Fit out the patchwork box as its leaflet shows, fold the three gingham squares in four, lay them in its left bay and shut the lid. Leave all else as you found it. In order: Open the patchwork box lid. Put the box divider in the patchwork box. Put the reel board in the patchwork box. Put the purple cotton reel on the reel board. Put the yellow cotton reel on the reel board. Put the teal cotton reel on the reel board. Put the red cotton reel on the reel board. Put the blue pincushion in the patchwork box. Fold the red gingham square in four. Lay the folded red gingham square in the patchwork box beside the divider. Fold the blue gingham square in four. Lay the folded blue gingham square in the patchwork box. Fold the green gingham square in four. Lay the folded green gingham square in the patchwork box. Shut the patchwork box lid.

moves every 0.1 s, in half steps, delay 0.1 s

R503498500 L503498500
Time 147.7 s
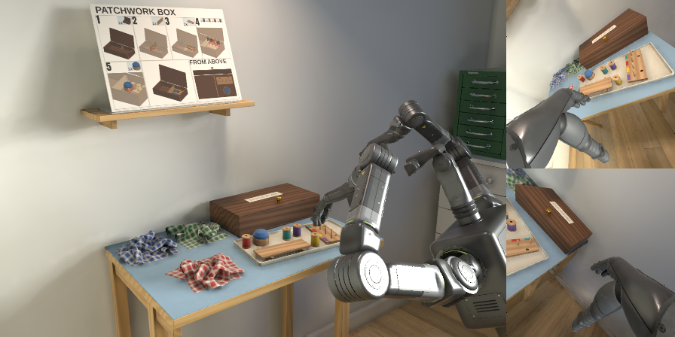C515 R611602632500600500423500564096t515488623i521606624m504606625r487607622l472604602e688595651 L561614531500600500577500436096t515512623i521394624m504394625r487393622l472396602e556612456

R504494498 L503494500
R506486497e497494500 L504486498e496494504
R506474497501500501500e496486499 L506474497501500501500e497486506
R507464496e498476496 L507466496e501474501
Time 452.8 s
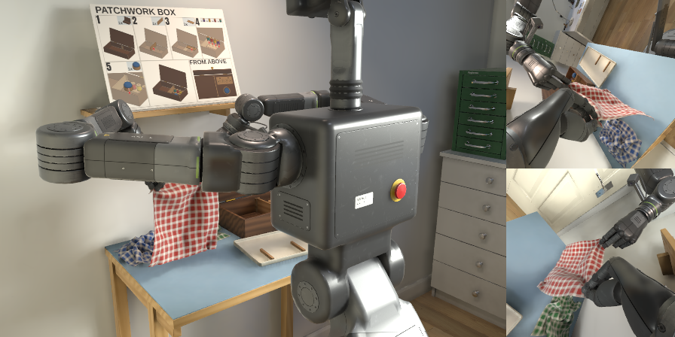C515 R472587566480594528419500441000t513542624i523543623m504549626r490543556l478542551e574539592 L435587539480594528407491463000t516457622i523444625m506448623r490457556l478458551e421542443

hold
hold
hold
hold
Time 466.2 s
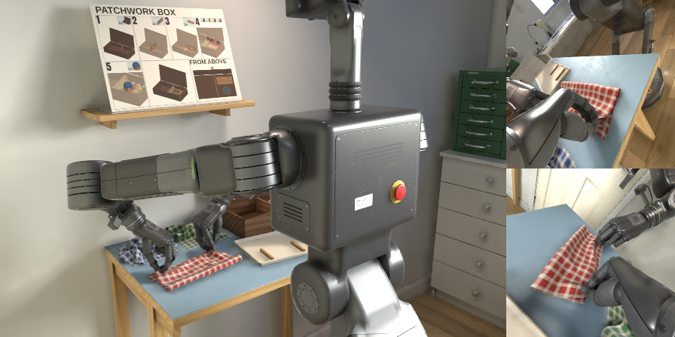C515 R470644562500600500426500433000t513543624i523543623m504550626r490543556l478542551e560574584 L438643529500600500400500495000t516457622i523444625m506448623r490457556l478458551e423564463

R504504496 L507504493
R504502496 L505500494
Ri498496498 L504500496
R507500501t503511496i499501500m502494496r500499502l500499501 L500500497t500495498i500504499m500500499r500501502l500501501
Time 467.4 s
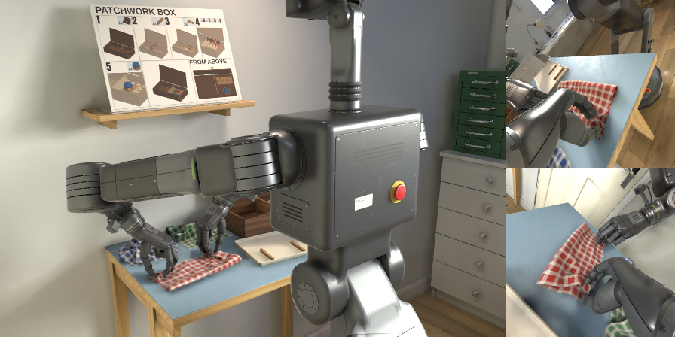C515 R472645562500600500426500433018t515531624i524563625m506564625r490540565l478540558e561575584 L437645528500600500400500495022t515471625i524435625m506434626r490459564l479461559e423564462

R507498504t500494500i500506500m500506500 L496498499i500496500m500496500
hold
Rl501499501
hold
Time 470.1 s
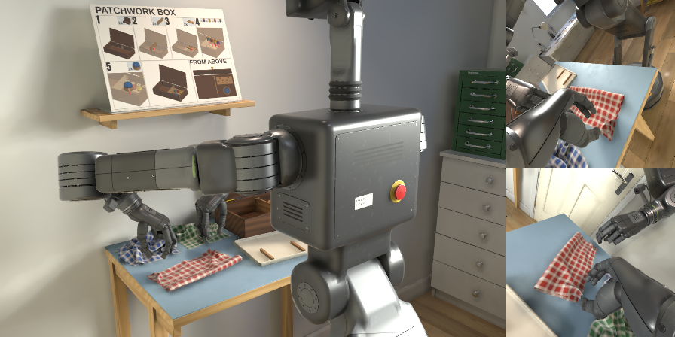C515 R472631563500600500426500433032t515523624i524570626m506571625r490540566l479539560e563567587 L437631528500600500400500493023t515471624i524433625m506432625r490460565l478461559e422557459

L515496492500484500500t500492498i499504499m500504499r500500498l500500498
L520494491500482500500t500499500i500501500m500501500r500500501l499500500
L525494491500478500500t500504501m500500501r500500501l500500501
L529494489500474500500e496486469
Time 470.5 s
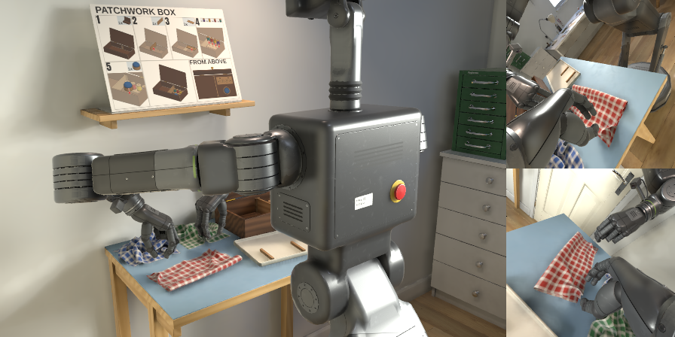C515 R472631563500600500426500433033t515523624i524570626m506571625r490540566l479539560e563567587 L440630526500600500402500482017t515467623i523435625m506435625r490460565l478461559e421557454

L532494489500470500500l501500500e497488462
L535494489500468500500e499492460
L535494489500466500500
L535496492500464500500
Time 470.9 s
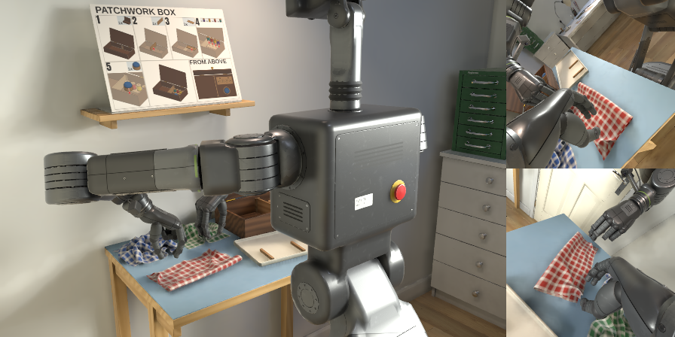C515 R472631563500600500426500433033t515523624i524570626m506571625r490540566l479539560e563567587 L445630524500600500407500463023t515472624i524434625m506434625r490460566l479461560e421555447

L535496495500466500500
L535494495501466501500
L534496496501466501500
L534496499500466500500
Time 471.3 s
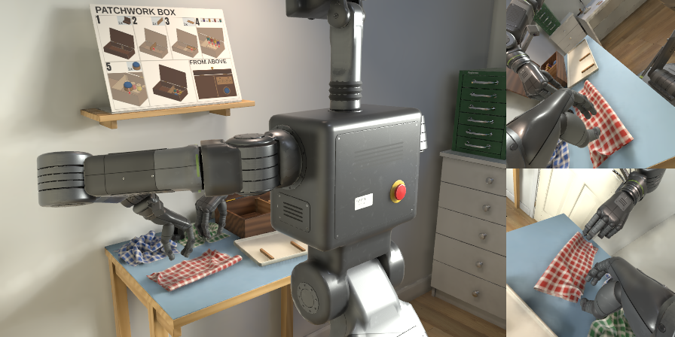C515 R472631563500600500426500433033t515523624i524570626m506571625r490540566l479539560e563567587 L453629523499600500421499438023t515472624i524434625m506434625r490460566l479461559e421554440

L534496502500466500500e500484492
L533496503500464500500
L531496505500466500500
L531498505500466500500
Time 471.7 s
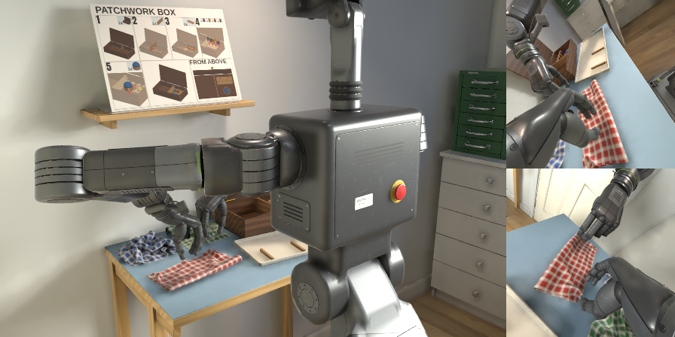C515 R472631563500600500426500433033t515523624i524570626m506571625r490540566l479539560e563567587 L459629523499600500439499421023t515472624i524434625m506434625r490460566l479461559e421551438

L531498507500466500500
L530498512501464499500
L529498516500464500500
L529498516500464500500
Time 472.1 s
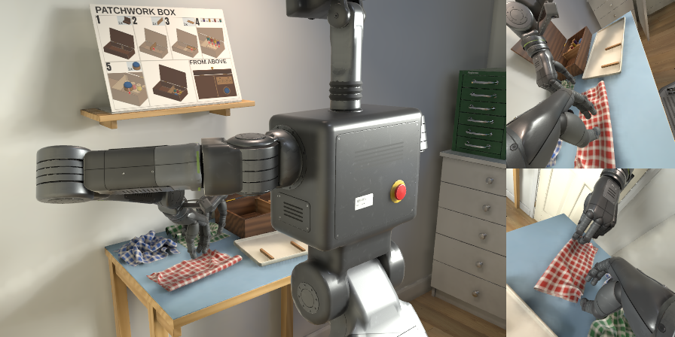C515 R472631563500600500426500433033t515523624i524570626m506571625r490540566l479539560e563567587 L465629525500600500461500408023t515472624i524434625m506434625r490460566l479461559e421551440

L527498517500464500500
L529500522500466500500e500524535
L529502525500466500500e501526545
L531502526501464501500e504532551
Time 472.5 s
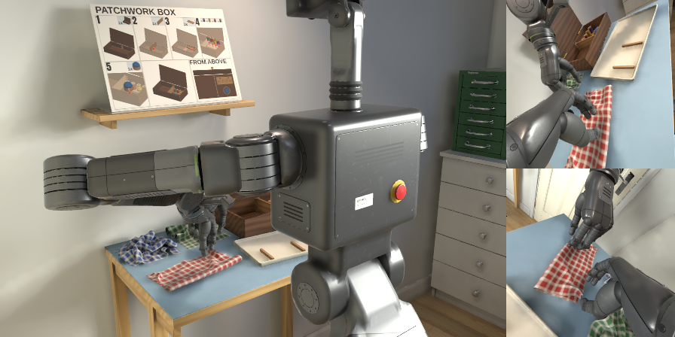C515 R472631563500600500426500433033t515523624i524570626m506571625r490540566l479539560e563567587 L470629529500600499482499402023t515472624i524434625m506434625r490460566l479461559e421557445

R501500499 L532504527501464501500e507534556
R501500499 L533504529500464500500
R500504497 L533508529500466500500
R500506497500498503500 L532508527500466500500
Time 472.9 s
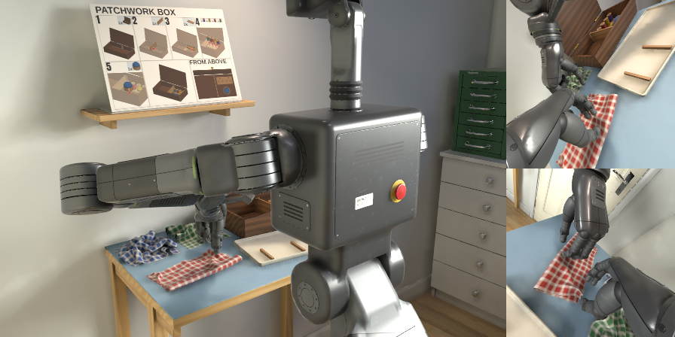C515 R472632563500600500426500433033t515523624i524570626m506571625r490540566l479539560e563567587 L477631536500600500511500401023t515472624i524434625m506434625r490460566l479461559e423564457

R498508496 L529510527500466500500
R497510497499498501500 L529510527501466501500
R496512496499498501500 L528512526501466501500e530532567
R497512494499498501500 L526512525500466500500
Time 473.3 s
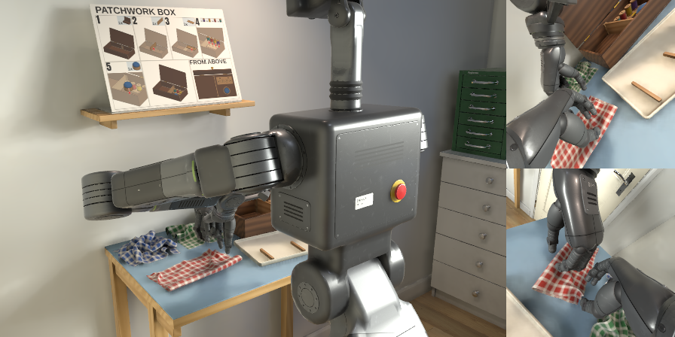C515 R471634562499600499427499432033t515523624i524570626m506571625r490540566l479539560e562569586 L483633542500600500535500406023t515472624i524434625m506434625r490460566l479461559e427572471

R498512496499496501500 L523514519500468500500
R497510497 L520514516500472500500
R498512496499498501500e494504495 L515518514501476501500
R500512497499498501500 L510520510501480501500
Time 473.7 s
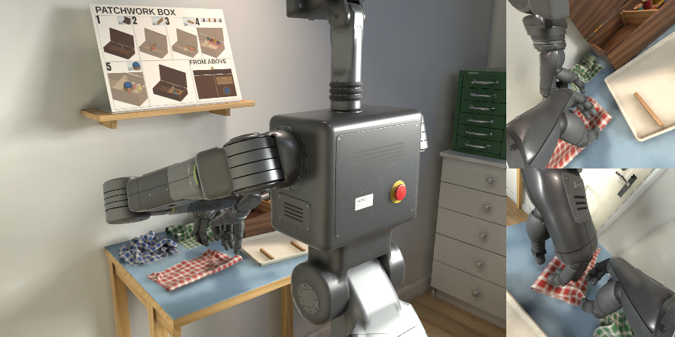C515 R470637561498600498428498430033t515523624i524570626m506571625r490540566l479539560e561571585 L487637546500600500555500417023t515472624i524434625m506434625r490460566l479461559e434578482

R501512499 L507522507501484501500
R500514497499498501500 L506518505501488501500
R499512499 L504512501500492500500
R501512499 L503508500500494500500
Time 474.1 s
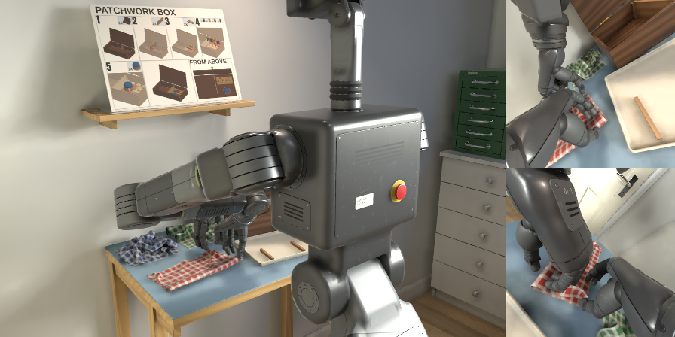C515 R470640561497600497429496430033t515523624i524570626m506571625r490540566l479539560e561573584 L488641548499600501564501423023t515472624i524434625m506434625r490460566l479461559e438583486

R501512499 L503506500
R501512499 L503504500
R501512499 L500506500
R503512500 L500508500
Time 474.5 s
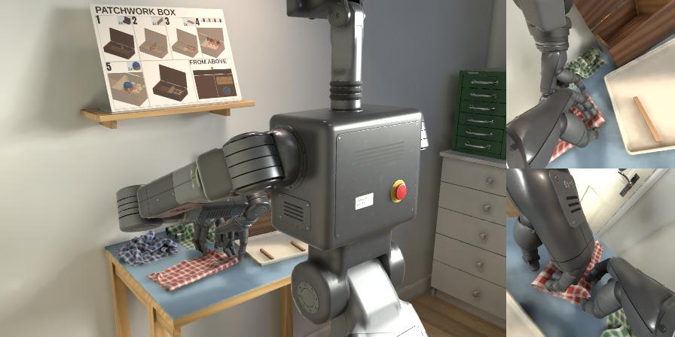C515 R470643561497600497429496429033t515523624i524570626m506571625r490540566l479539560e560575583 L489643548499600501566501425023t515472624i524434625m506434625r490460566l479461559e439584486

R501510499 L501510499
R501508499 L501508499
R501504499 L501506499
R501502499 L501504499
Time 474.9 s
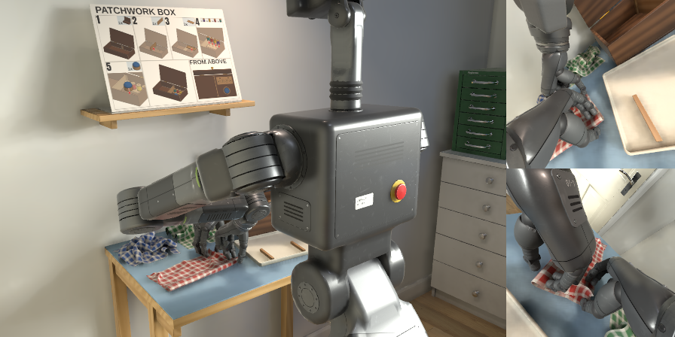C515 R470646561497600497429496429033t515523624i524570626m506571625r490540566l479539560e560577582 L488645548499600501566501424023t515472624i524434625m506434625r490460566l479461559e440585486

L501502499
hold
hold
Rt501500500
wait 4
Rt500503500i500498500m500499500
Rt501509499i499494499m500495499r500501498l500501498
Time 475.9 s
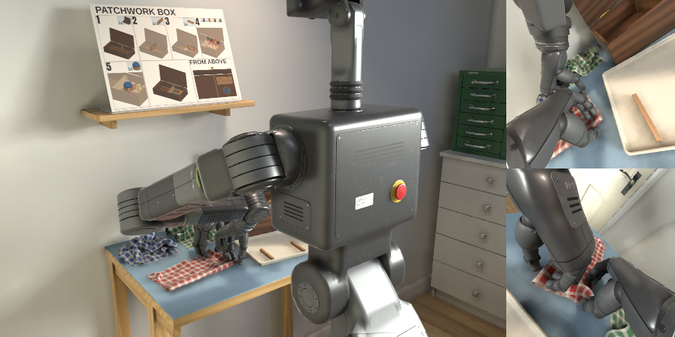C515 R470646561497600497429496429033t515523624i524570626m506571625r490540566l479539560e560577582 L488646548499600501566501424023t515472624i524434625m506434625r490460566l479461559e440586485

Rt501515497i499491498m500492498r500500497l500500497
Rt501515496i499492498m499492498l501500497
R500498500t500507498m500496499r500500497l501500497
Rt499489503i501507502m500505502r500500502l500500502
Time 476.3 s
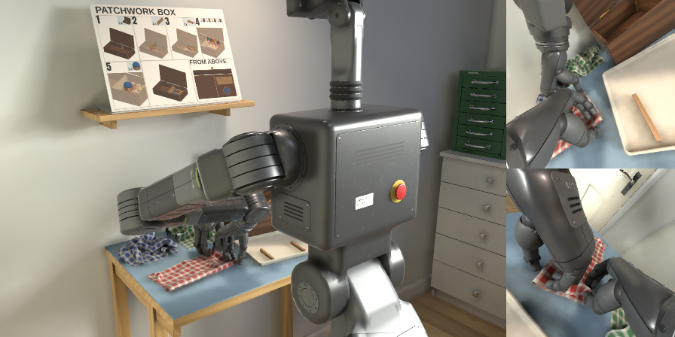C515 R470646561497600497429496429009t516538621i523561624m506563623r490540563l479539557e560577582 L488646548499600501566501424023t515472624i524434625m506434625r490460566l479461559e440586485

R500498497t499488504i501506502m500505502r500500502
hold
Rr500500502
Rt500498500l500500501
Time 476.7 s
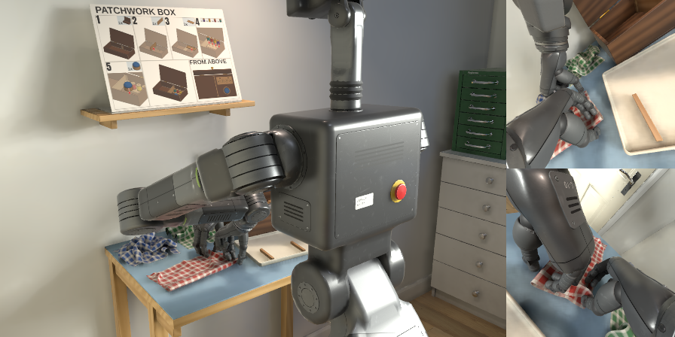C515 R470646561497600497429496430024t515528625i524567626m506567625r490540565l479539559e560577582 L488646548499600501566501424023t515472624i524434625m506434625r490460566l479461559e440586485

R501500499t500501500i500498500m500498500
hold
Rt500505499i500498499m500498499r500501500
Rt501511497i499495498m500496498r500500498l500501498
R500500497t501516496i499493498m500494498r500500497l501500497 Lt500498500m500501500
Rt501514496i499493499m500494498l501500497 Lt500492498i500503499m500504498r500500499l500500499
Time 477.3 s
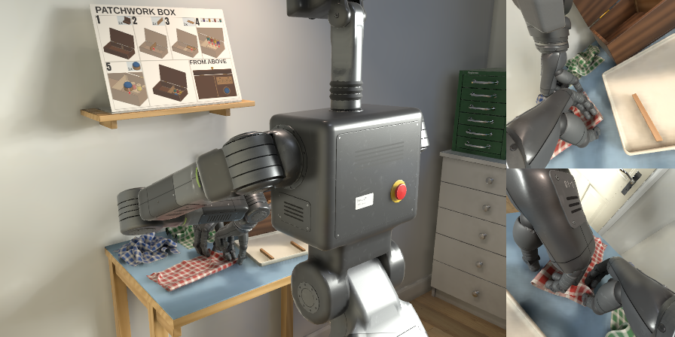C515 R470646561498600497429496430013t516535623i523563624m506563624r490540565l478539559e560577582 L488646548499600501566501424023t515472624i524434625m506434625r490460566l479461559e440586485

Rr500500497l501501497 L501500499t500498500i500501500m500501500r500499500l500499500
Ri500497499m500497499r500500497l501500498 Lt500493498i499503499m500503499r500500499l500500499
Rt501505498i500496499m500496499l500500498 Lt500502501i500500501m500500501r500500501l500500501
R500498497r500500497l500500498 Lt500499500
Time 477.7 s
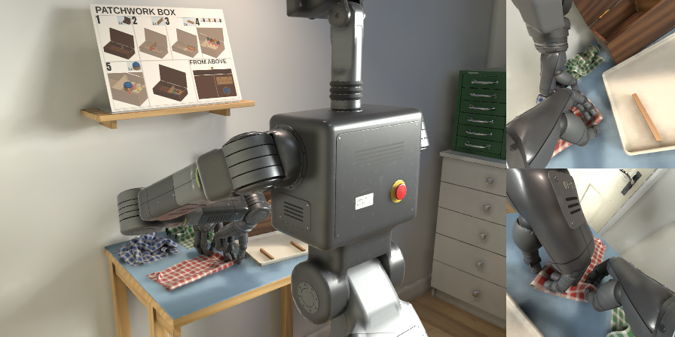C515 R469646561497600497429496429000t516544621i523558624m506559623r491540561l479540555e559577582 L488646548499600501566501424015t515466623i523436625m506437625r490460566l479461559e440586485

Rl500500498 Lt501495499i500503500m500503499r500500498l500500499
Rt500504499m500497500r499500497l500501498 Lt501486496i499507498m500507497r500500497l501500497
Rt500502500i500497500m500498500r499501498l500501498 Lt501485495i499508497m500508497
Rt500501500i500498500m500499500 Lt501491497i499505498r500500497l501499497
